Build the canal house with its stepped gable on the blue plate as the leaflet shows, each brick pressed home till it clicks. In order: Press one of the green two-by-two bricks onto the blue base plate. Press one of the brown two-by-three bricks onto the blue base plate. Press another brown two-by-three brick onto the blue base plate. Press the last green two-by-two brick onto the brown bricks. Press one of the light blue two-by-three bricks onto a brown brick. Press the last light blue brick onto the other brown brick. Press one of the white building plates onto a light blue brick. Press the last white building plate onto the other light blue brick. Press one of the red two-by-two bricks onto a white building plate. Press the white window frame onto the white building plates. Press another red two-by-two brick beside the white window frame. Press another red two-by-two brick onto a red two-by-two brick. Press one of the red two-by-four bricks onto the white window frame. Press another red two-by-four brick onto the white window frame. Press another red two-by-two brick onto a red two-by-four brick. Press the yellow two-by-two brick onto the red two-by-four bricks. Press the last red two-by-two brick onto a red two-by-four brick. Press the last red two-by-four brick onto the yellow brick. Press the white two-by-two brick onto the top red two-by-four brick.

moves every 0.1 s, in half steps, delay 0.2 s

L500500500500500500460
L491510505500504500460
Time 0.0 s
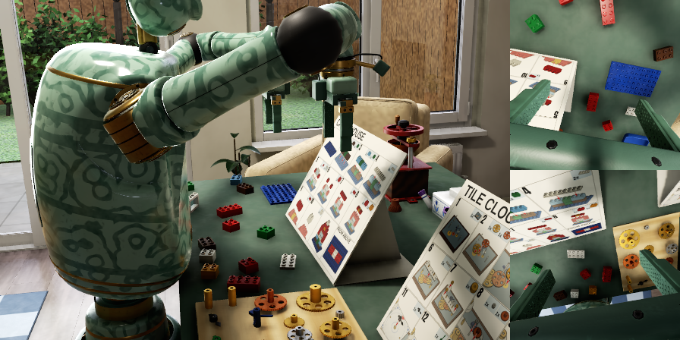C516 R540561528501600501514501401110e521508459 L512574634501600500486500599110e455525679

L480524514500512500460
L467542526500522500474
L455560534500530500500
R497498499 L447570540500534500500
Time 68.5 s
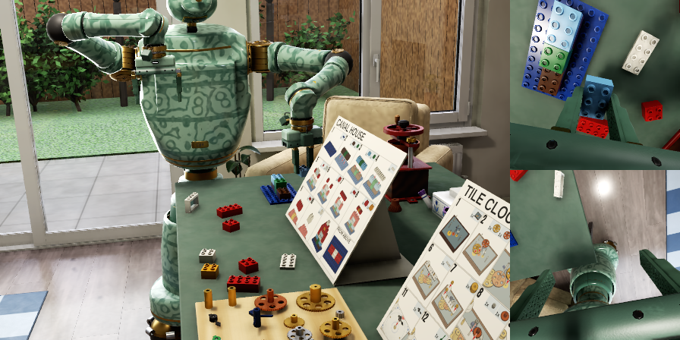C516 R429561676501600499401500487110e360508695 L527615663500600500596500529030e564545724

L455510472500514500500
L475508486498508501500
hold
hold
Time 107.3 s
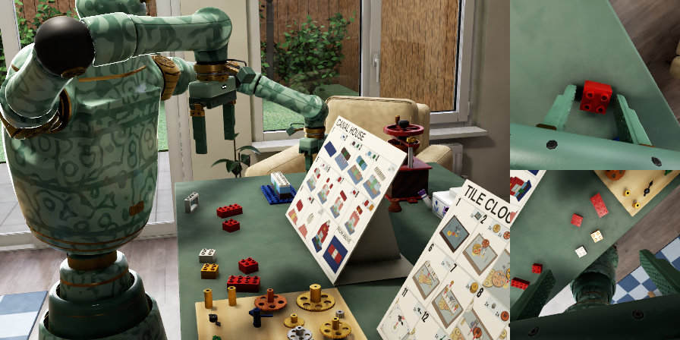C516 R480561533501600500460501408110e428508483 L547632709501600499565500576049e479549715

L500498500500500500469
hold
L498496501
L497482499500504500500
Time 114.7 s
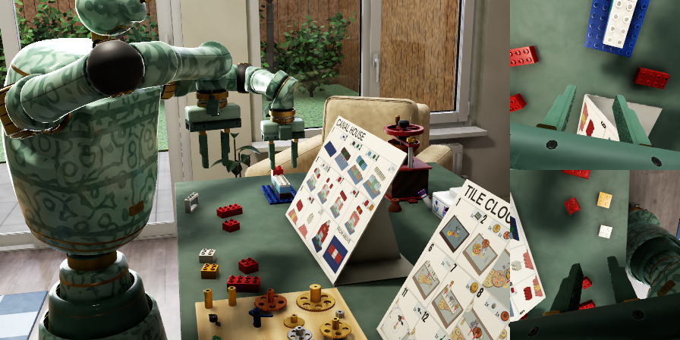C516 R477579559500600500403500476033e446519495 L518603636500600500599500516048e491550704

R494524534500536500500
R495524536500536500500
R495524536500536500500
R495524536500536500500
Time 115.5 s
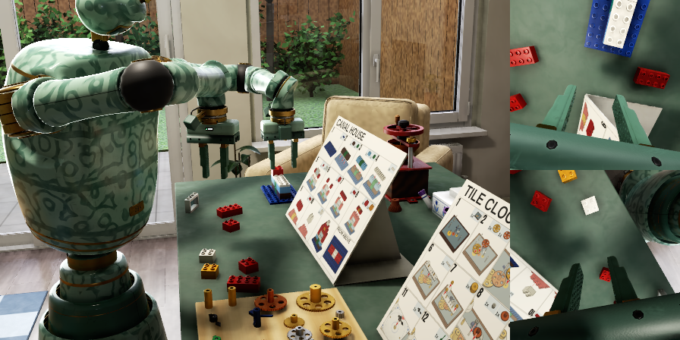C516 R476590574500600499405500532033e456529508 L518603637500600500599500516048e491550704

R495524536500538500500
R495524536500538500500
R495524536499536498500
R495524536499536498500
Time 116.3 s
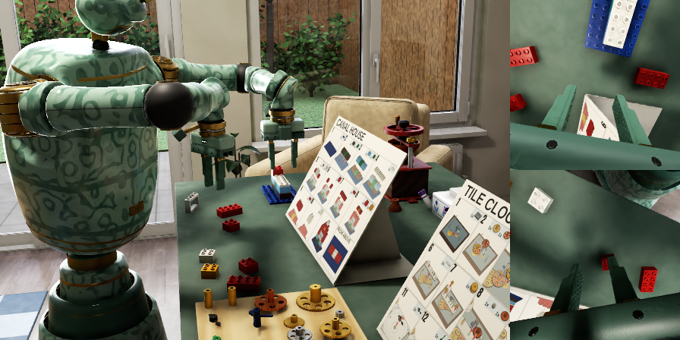C516 R474601590500600500437500578033e462541521 L518603637500600500599500516048e491550704

R494524534499536498500
R496524534499536498500
R495522532500534500500
R496518527500526500500
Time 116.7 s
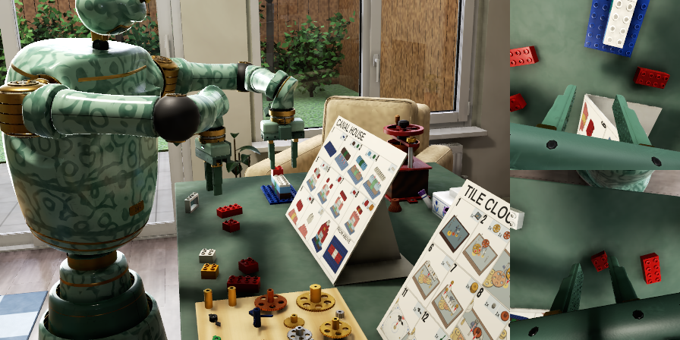C516 R473607598500600500461500592033e463548529 L518603637500600500599500516048e491549704

R497512520501518497500
R498504511502510499500
R499500503
R497500499500500500500
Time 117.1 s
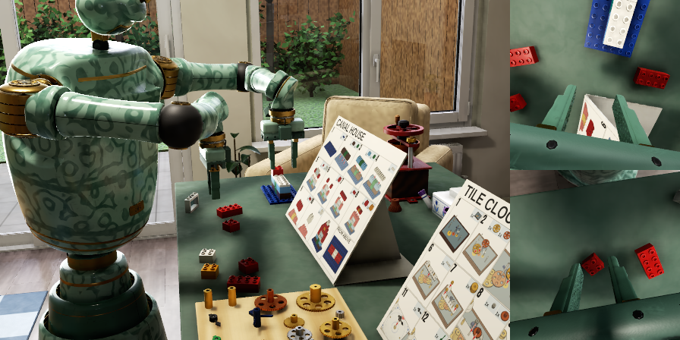C516 R472611603500600500478500598033e463551533 L518603637500600500599500516048e491549704

hold
hold
R500498500 B501499505
B502497513
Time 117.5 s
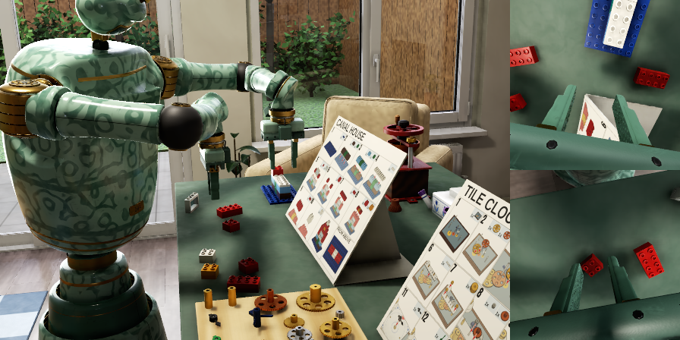C516 R472611603500600500479500598033e463551533 L518603637500600500599500516048e491549704

B503495522
B504493530
B505490539
B506488546
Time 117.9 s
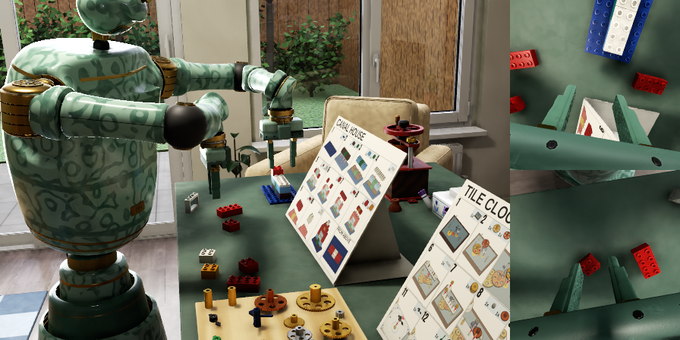C516 R473611606500600500474500597033e468551535 L516603641500600500598500521048e485549708

B507487553
B508486560
B509485567
B509484570
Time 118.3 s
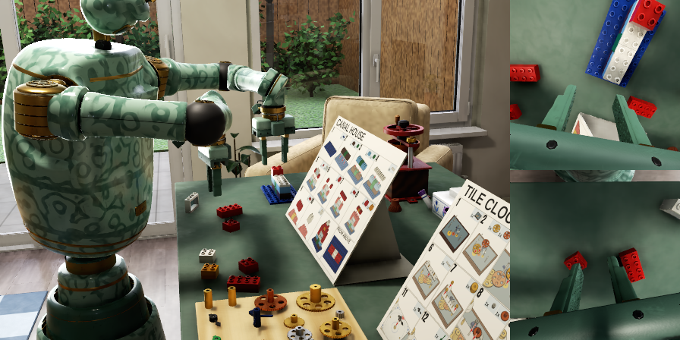C516 R472611612500600500460500592033e479551542 L510603653500600500593500535048e468549716

B510482574
B510482576
B511482579
B511481581
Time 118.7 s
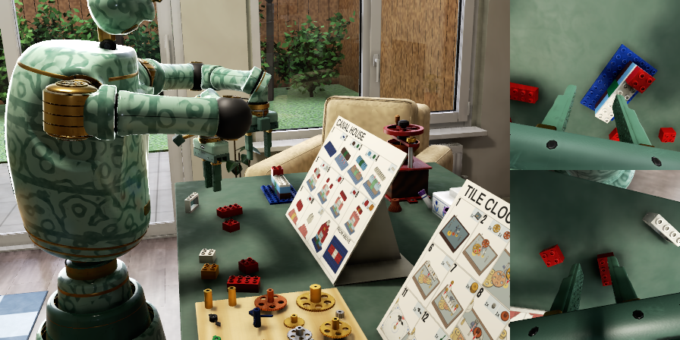C516 R470611622500600500441500581033e492551555 L498603670500600500583500555048e443549722

B511481580
B511481579
B511482577
B510482575
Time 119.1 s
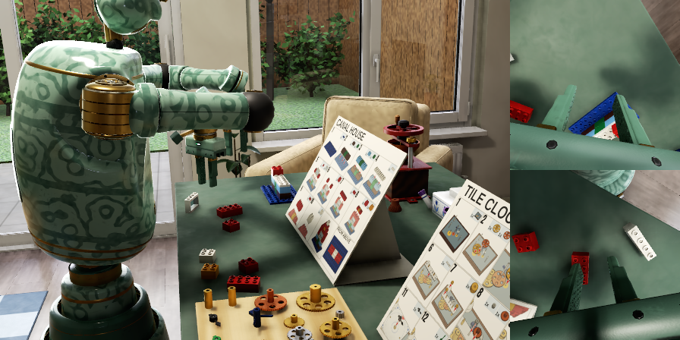C516 R465611631500600500423500564033e503551572 L480603686500600500567500574048e414549722

B509484569
B509485564
B508486559
R500500500 B507487553
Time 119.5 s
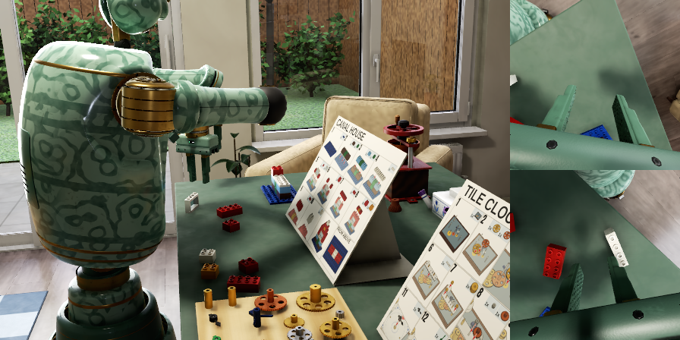C516 R459611639500600500411500545033e509551589 L461603695500600500549500587048e389549716

B506489545
B505491537
B504493529
B502495521
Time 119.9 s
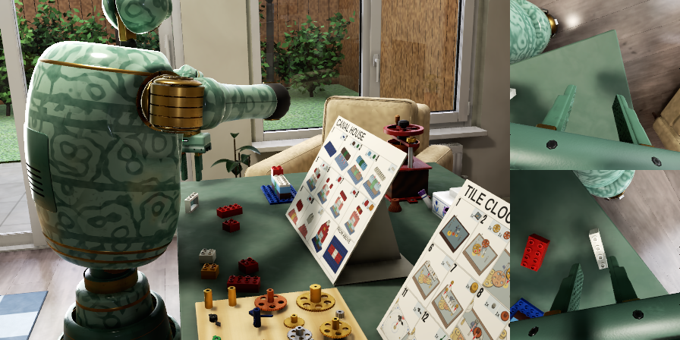C516 R453611643500600500405500530033e510551601 L447603699500600500535500594048e374549709

B501497512
hold
hold
R507512495500502500500
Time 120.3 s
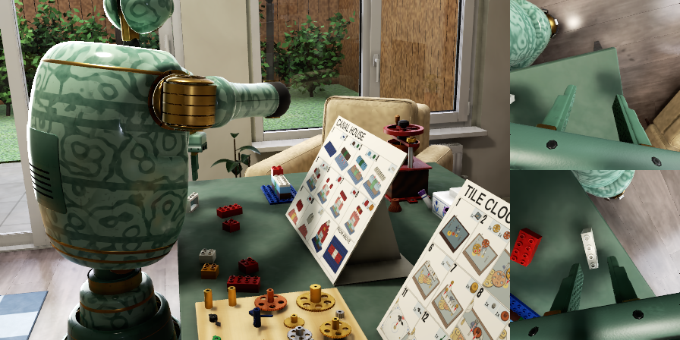C516 R451611644500600500403500525033e510551604 L442603700500600500530500595048e370549707

R512524491
R510532492500504500500
R504534494
R501522497500502500500
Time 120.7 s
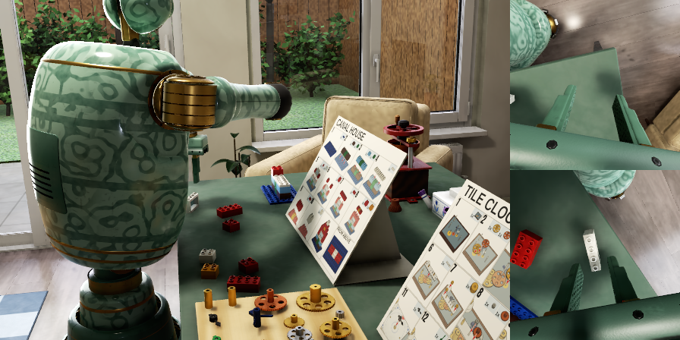C516 R453614643500600500404500527033e512554603 L442603700500600500530500595048e370549707

hold
hold
hold
hold
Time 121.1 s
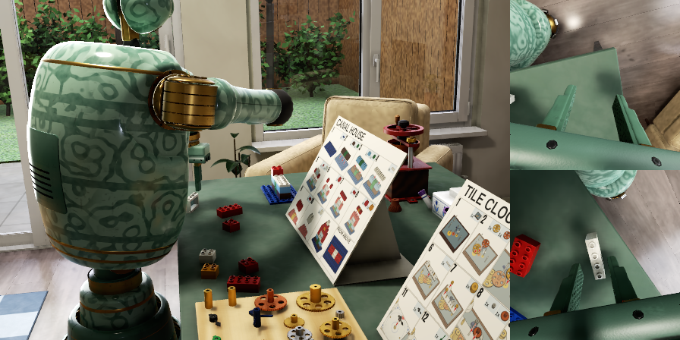C516 R453618643500600500404500528033e512556603 L442603700500600500530500595048e370549707

R500518500
R498536501502502499500
R498542501
R500536500
R499522498
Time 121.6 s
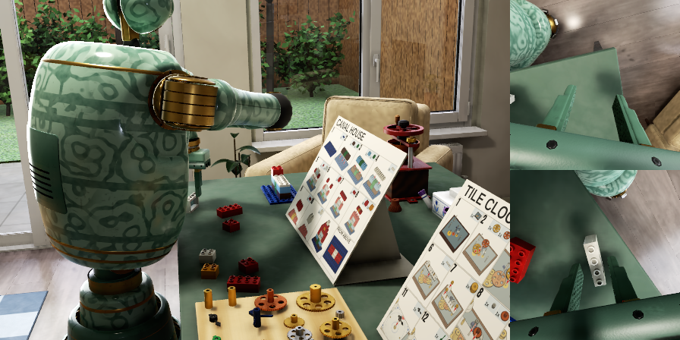C516 R453625643500600500404500529033e511559602 L442603700500600500530500595048e370549707

hold
hold
R500500500502500499467
hold
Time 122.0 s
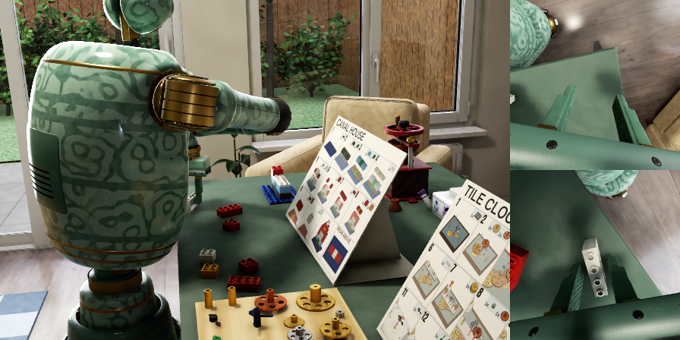C516 R453628643500600500404500529033e511561602 L442603700500600500530500595048e370549707

hold
hold
R499496498
R500478500500498500500
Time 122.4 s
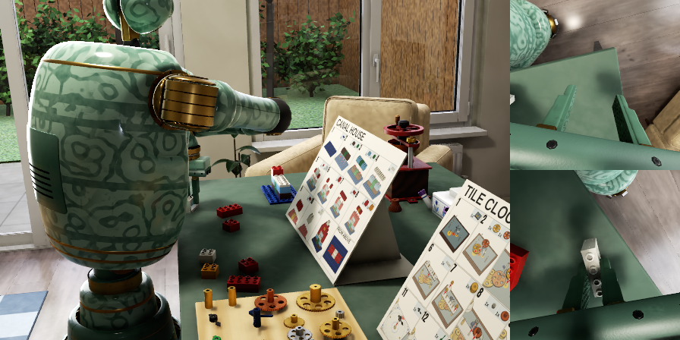C516 R453628643500600501404500529015e511561602 L442603700500600500530500595048e370549707

R505458502500496500500
R523448508498492501500
R545446517498488501500
R568454525500484500500
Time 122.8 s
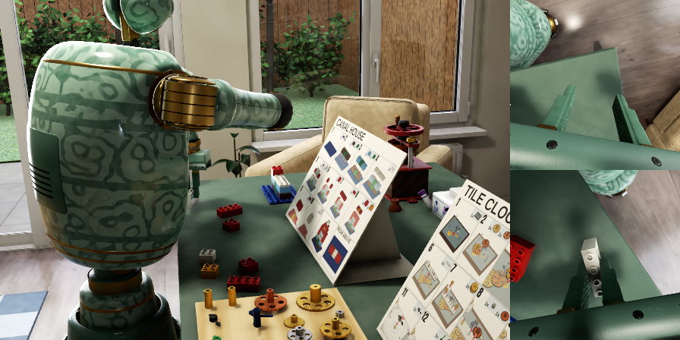C516 R456620644500600501403500525015e513556602 L442603700500600500530500595048e370549707

R584464530500482500500
R592476533500482500500
R593484537500482500500
R595486536499482498500
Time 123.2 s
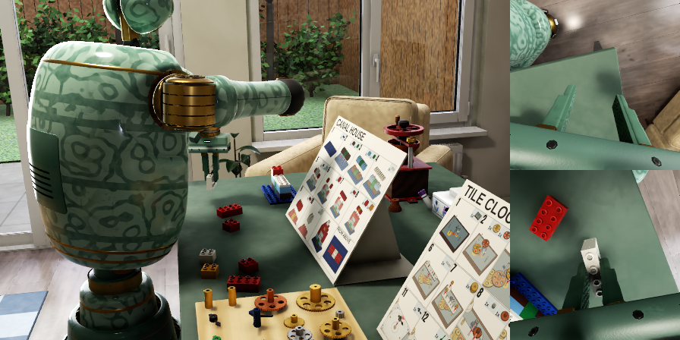C516 R473612650500600501401500513015e520548597 L442603700500600500530500595048e370549707

R595488536499482498500
R595488534500482500500e513492489
R596488534500482500500
R590488534502482499500
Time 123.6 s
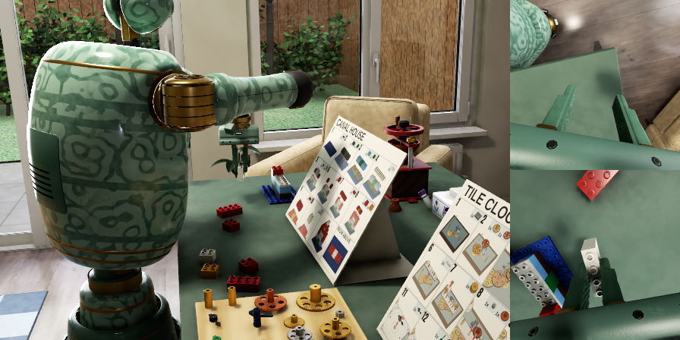C516 R494609658500600500400500499015e524544594 L442603700500600500530500595048e370549707

R586488534501482497500
R567492524499486498500
R548494518500490500500
R525496510
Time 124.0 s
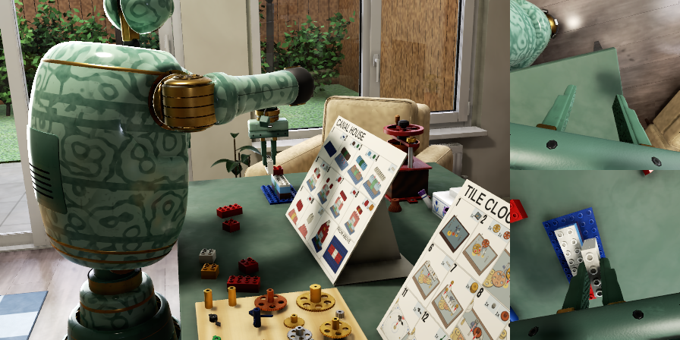C516 R512607665500600500401500486015e523542595 L442603700500600500530500595048e370549707

hold
hold
hold
hold
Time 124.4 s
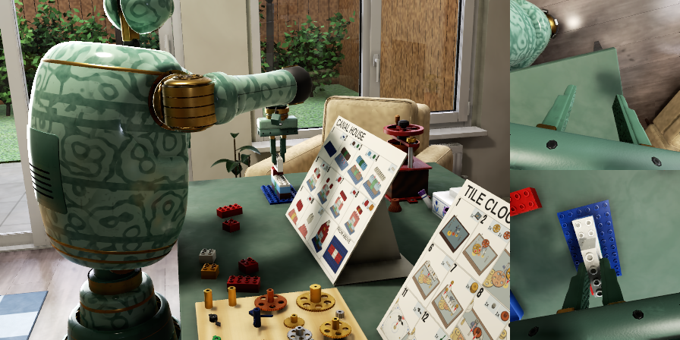C516 R515607666500600500401500484015e523542596 L442603700500600500530500595048e370549707

hold
R497498499
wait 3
R497510503502500499500
R497522508
